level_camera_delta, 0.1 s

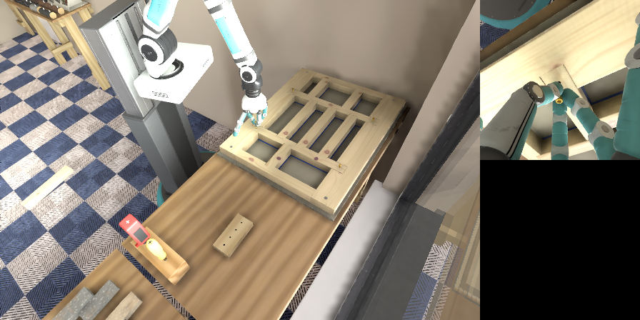R -24 816 874, 0 100 0, 85 0 -53, 1, tips 0 -7 147, 110 -36 132, 5 6 147, -6 8 147, -108 -35 134. Base. Camera 900, -9 77 63, 99 11 0

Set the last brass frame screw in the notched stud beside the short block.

R499504500500500500499t500502499i500500500m498498499r502498499l500500500
